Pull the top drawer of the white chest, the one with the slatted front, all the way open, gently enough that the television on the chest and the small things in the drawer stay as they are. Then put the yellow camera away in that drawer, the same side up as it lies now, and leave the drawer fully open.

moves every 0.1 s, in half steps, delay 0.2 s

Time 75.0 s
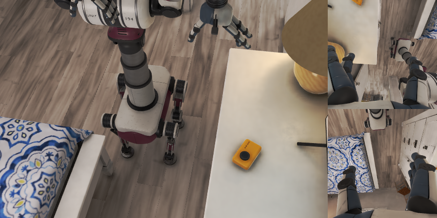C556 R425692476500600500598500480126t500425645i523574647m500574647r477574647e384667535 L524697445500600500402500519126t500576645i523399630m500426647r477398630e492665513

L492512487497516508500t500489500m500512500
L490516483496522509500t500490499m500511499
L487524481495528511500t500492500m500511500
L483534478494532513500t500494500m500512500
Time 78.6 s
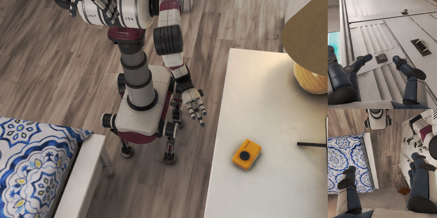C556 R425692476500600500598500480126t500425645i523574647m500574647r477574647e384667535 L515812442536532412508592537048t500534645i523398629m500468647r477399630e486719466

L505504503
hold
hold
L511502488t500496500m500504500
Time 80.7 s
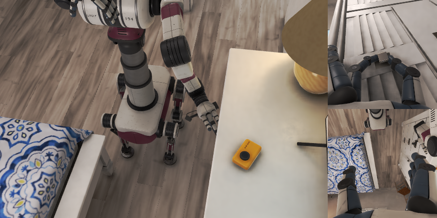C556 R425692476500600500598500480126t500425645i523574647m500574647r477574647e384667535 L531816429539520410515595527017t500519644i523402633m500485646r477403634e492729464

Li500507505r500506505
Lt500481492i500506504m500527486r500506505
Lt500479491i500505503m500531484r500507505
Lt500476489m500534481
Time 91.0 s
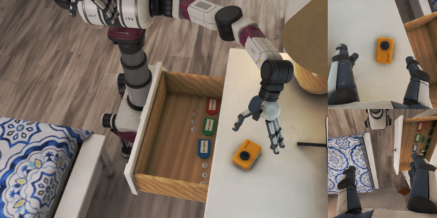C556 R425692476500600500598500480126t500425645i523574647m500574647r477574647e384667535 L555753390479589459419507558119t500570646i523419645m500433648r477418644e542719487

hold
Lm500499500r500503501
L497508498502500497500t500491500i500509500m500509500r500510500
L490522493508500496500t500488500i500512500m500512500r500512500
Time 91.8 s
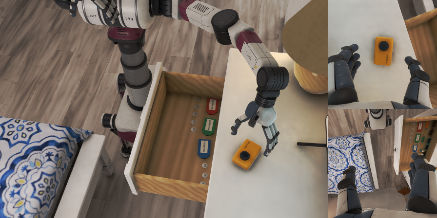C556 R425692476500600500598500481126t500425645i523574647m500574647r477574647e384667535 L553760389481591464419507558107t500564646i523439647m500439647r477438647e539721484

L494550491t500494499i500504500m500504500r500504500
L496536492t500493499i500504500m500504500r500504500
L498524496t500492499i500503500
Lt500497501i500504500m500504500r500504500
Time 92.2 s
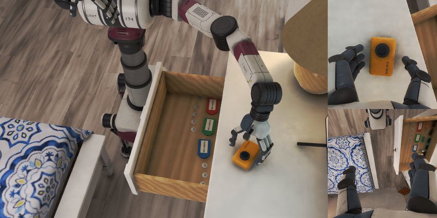C556 R425692476500600500598500480126t500425645i523574647m500574647r477574647e384667535 L551772386483592466419506559090t500557646i523449647m500449647r477449647e538726482

L502502501t500500499i500502500m500501500r500501500
Lt500497500i500502500m500502500r500502500
Lt500485500i500507500m500508500r500508500
Lt500493500i500504500m500504500r500504500
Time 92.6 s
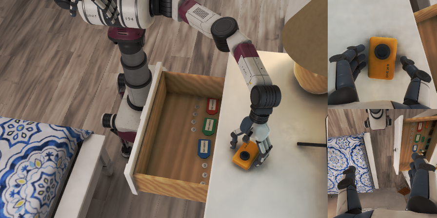C556 R425692476500600500598500480126t500425645i523574647m500574647r477574647e384667535 L551775386482592466419506559083t500553645i523452647m500452647r477452647e538728482

Lt500490500i500511500m500510500r500510500
Lt500494500i500512500m500511500r500511500
Lt500493500
Lt500500499i500501500m500501500r500501500
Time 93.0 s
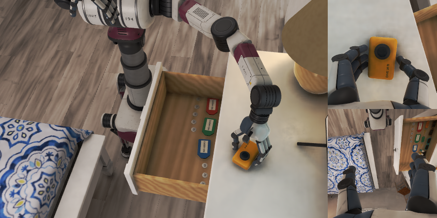C556 R425692476500600500598500480126t500425645i523574647m500574647r477574647e384667535 L551775386482592466419506559065t500542645i523460647m500460647r477460647e538728482

Lt500487498i500504499m500504499r500503499
Lt500476495i500510498m500509498r500509498
Lt500469492i500514497m500514497r500514497
Lt500471493i500515497
Lt500470492i500517497m500516497r500516497
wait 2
L497484500
L492468501
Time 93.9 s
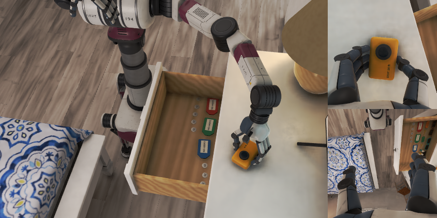C556 R425692476500600500598500480126t500425645i523574647m500574647r477574647e384667535 L551775386482592466419506559058t500540645i523464647m500464647r477464646e538728482

L474454506
L454450509500502500500
L429452514500504500500
L408458516500504500500
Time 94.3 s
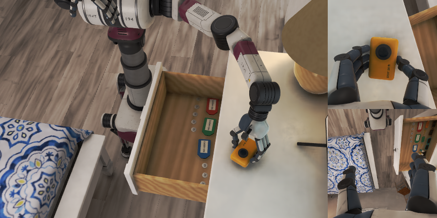C556 R425692476500600500598500480126t500425645i523574647m500574647r477574647e384667535 L549769386482592466419506559058t500540645i523464647m500464647r477464646e539725483

L396468519500504500500
L391478519500506500500
L391492519502506501500
L391504519502506501500
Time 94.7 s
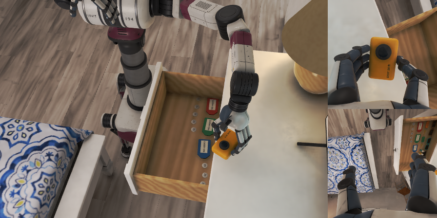C556 R425692476500600500598500480126t500425645i523574647m500574647r477574647e384667535 L534761389482592466421507560058t500539645i523464647m500464647r477464646e542718488

L396522519500506503500
L400538520
L408558519502504501500
L421572515500504500500
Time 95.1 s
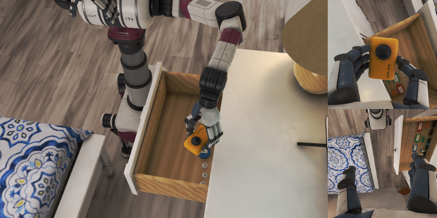C556 R425692476500600500598500481126t500425645i523574647m500574647r477574647e384667535 L508762394481592467423507564058t500539645i523464647m500464647r477464646e542716489

L435586513
L448594512500502503500
L460602511
L470606508500502500500
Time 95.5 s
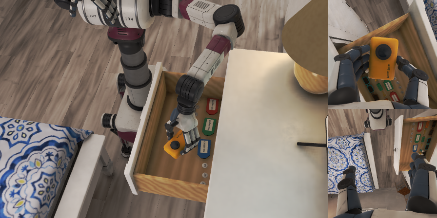C556 R425692476500600500598500480126t500425645i523574647m500574647r477574647e384667535 L491776397481592467425507565058t500539645i523464647m500464647r477464646e540718486

L477608505
L483610503
L489610502
L493608503
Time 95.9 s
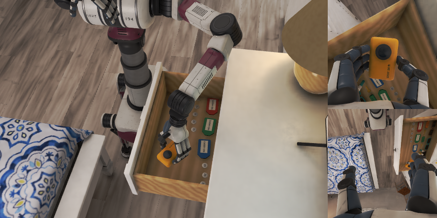C556 R425692476500600500598500480126t500425645i523574647m500574647r477574647e384667535 L484798399480593468425507566058t500539645i523464647m500464647r477464646e537725482

L496594502
L499578502
L502560501
L503542500
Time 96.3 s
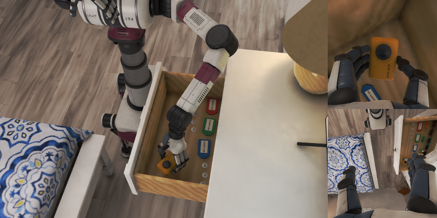C556 R425692476500600500598500480126t500425645i523574647m500574647r477574647e384667535 L481818399480593468425506566058t500539645i523464647m500464647r477464646e534733478

L501520498
L500506500
hold
hold
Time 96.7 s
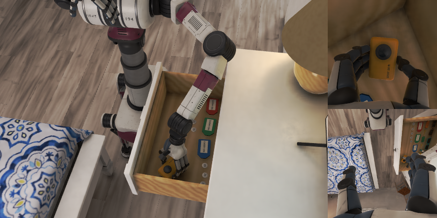C556 R425692476500600500598500480126t500425645i523574647m500574647r477574647e384667535 L481830399480593468425506566058t500539645i523464647m500464647r477464646e532738476

hold
L500500500
L500504500
L500508500
L500508500
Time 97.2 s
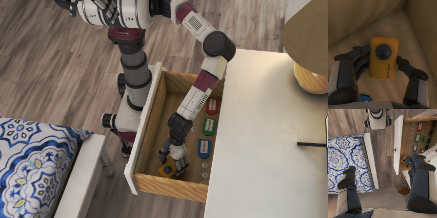C556 R425692476500600500598500480126t500425645i523574647m500574647r477574647e384667535 L481831399480592468425507566058t500539645i523464647m500464647r477464646e532738476

L500508500
L500508500
L500508500
L500498500
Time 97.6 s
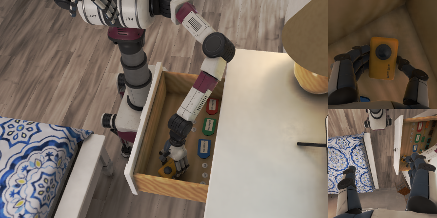C556 R425692476500600500598500480126t500425645i523574647m500574647r477574647e384667535 L481833399480592468425507566058t500539645i523464647m500464647r477464646e531739476

hold
hold
hold
hold
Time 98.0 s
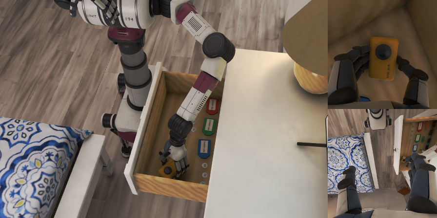C556 R425692476500600500598500480126t500425645i523574647m500574647r477574647e384667535 L481833399480593468425507566058t500539644i523464647m500464647r477464646e531739476

hold
Lt500483498i500509499m500509499r500509499
Lt500498500i500501500m500501500r500501500
L499496502t500501500i500499500m500499500r500499500
L499494502t500502500i500497500m500497500r500497500
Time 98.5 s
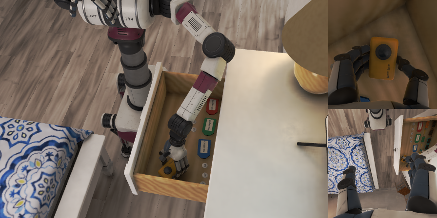C556 R425692476500600500598500480126t500425645i523574647m500574647r477574647e384667535 L481832399480592468425507566059t500540645i523463647m500463647r477464647e531739476

L500486500t500503500i500496500m500496500r500496500
L502474501t500506500i500492500m500492500r500492500
L502458501t500513500i500488500m500488500r500488500
L500442500t500509500
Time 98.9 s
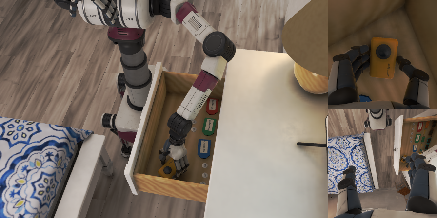C556 R425692476500600500598500480126t500425645i523574647m500574647r477574647e384667535 L481830399480592468425507566066t500543645i523460647m500460647r477460647e532738476

L498422499
L500408500
L499402502500500500500
L499402502
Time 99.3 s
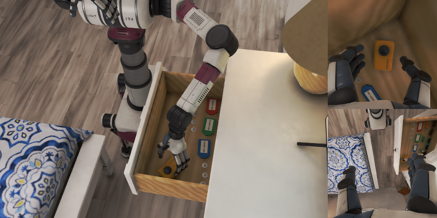C556 R425692476500600500598500480126t500425645i523574647m500574647r477574647e384667535 L481816399480592467425507566085t500552645i523449647m500449647r477450647e534733478

L500402500498500499500
L500402500
L499402502
L499404502500498500500
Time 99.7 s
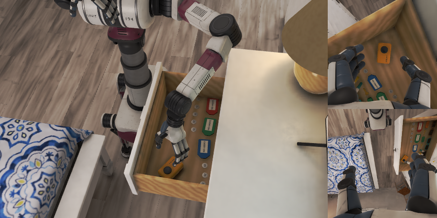C556 R425692476500600500598500480126t500425645i523574647m500574647r477574647e384667535 L481796400480592466425508566086t500553645i523449647m500449647r477449647e537724482

L497416500497498500500
L497430500
L499448502
L499462502
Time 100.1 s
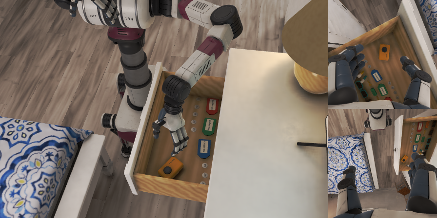C556 R425692476500600500598500480126t500425645i523574647m500574647r477574647e384667535 L481777400480591465425509565086t500553645i523449647m500449647r477449647e538717485

L500480500
hold
hold
hold
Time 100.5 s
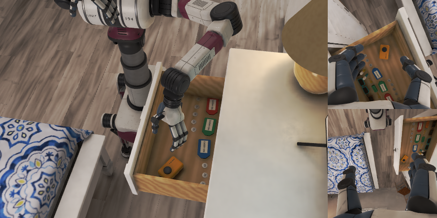C556 R425692476500600500598500480126t500425645i523574647m500574647r477574647e384667535 L481770400480591465425509565086t500553645i523449647m500449647r477449647e538714486

hold
hold
hold
hold
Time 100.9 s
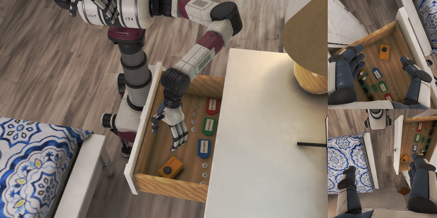C556 R425692476500600500598500480126t500425645i523574647m500574647r477574647e384667535 L481770400480592465425509565086t500553645i523449647m500449647r477449647e538714486

hold
hold
hold
hold
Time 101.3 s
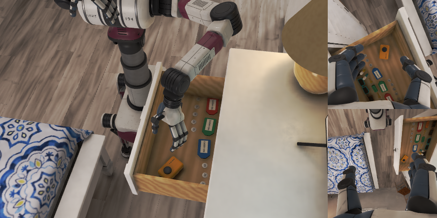C556 R425692476500600500598500480126t500425645i523574647m500574647r477574647e384667535 L481770400480592465425509565086t500553645i523449647m500449647r477449647e538714486

done
